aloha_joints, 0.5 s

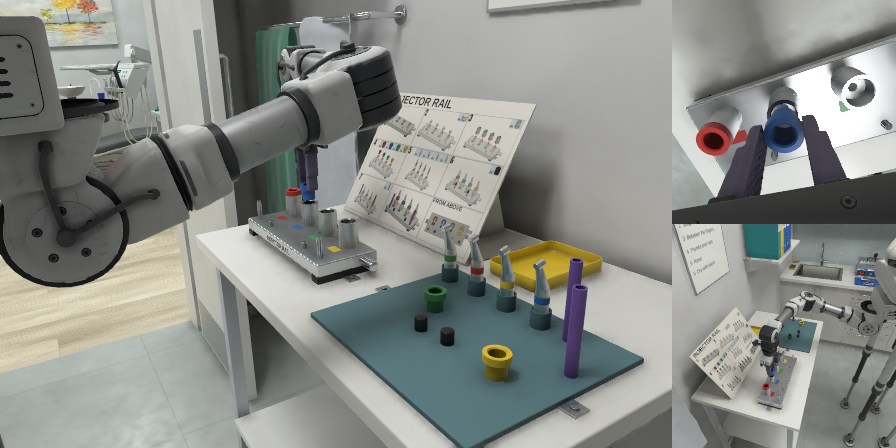R joints 10 105 -90 83 -75 92 86, 728 306 115, 0 0 -100, -23 -97 0, 32. Torso joints 612. Base. Camera 155 -544 370, 57 76 -32, 79 -61 -5
[0.180, 1.831, -1.568, 1.444, -1.313, 1.606, 1.504, 0.29, 0.612, 0.000, 0.000, 0.000]

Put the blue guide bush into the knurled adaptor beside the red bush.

[0.182, 1.824, -1.573, 1.450, -1.318, 1.597, 1.507, 0.24, 0.612, 0.000, 0.000, 0.000]
